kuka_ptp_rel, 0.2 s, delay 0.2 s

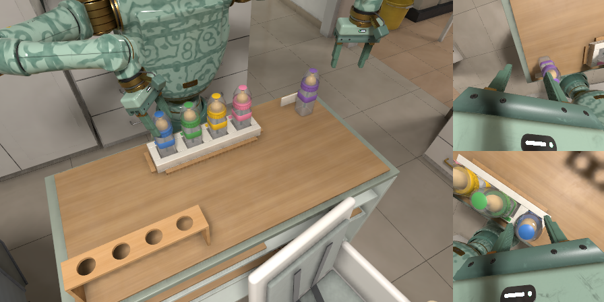R joints 114 61 -96 131 -115 84 1, 445 -192 155, 25 25 -94, 71 -71 0, 62. L joints 107 56 -75 91 147 -139 -119, 528 348 225, 1 -1 -100, -46 -89 0, 66. Torso joints 253. Base. Camera 1050 -308 725, -58 30 -76, 46 89 0

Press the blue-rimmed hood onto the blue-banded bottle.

R: PTP_REL {A1 0.64, A2 -0.22, A3 0.31, A4 -0.15, A5 0.56, A6 0.88, A7 -0.34}
R: GRIP(72.3)
